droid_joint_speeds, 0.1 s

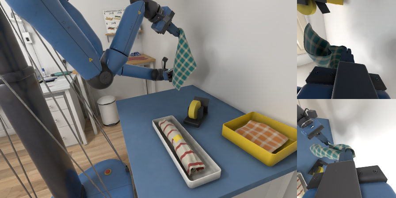R joints -28 19 124 -7 -89 -78, 582 24 366, 76 28 -59, 59 7 80, 2. L joints 1 18 53 112 -63 60, 641 42 162, 55 -82 17, 82 57 5, 2. Torso joints 712. Base. Camera 275 -685 397, 18 89 -42, 97 -24 -10

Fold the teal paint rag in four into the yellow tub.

[0.02, -0.01, 0.05, 0.09, -0.10, 0.60, 1.00, 0.07, -0.23, 0.53, -0.33, 0.18, 0.20, 1.00, 0.000, 0.000, 0.000, 0.00]
